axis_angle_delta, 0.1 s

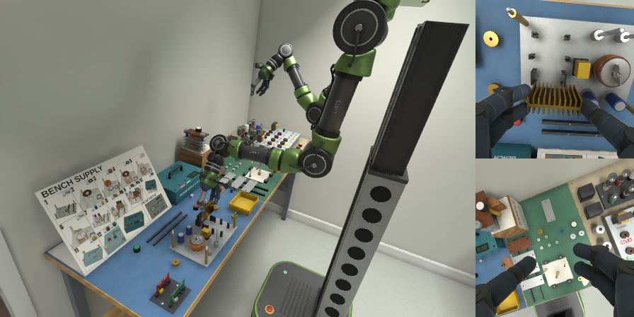R 534 -270 1242, 37 -3 -93, -26 -96 -7, 42, tips 0 -30 145, 12 29 147, -12 29 146. L 444 308 922, 0 1 -100, 1 100 1, 53, tips 0 35 145, 12 -35 147, -12 -35 147. Base. Camera 21 1011 1556, 37 -81 -46, -89 -45 9

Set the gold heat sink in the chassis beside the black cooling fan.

right position: 0.0 0.3 0.1; rotation: -0.99 0.10 0.03 0.2; gripper: 4.2; thumb: 0.0 0.0 0.0; index: 0.0 0.0 0.0; middle: 0.0 0.0 0.0
left position: 0.0 0.2 -0.1; rotation: -0.97 0.15 0.17 0.2; gripper: 3.8; thumb: 0.0 -1.1 -0.2; index: 0.0 1.0 -0.2; middle: 0.0 1.0 -0.2
base: -0.3 -1.6 -0.1
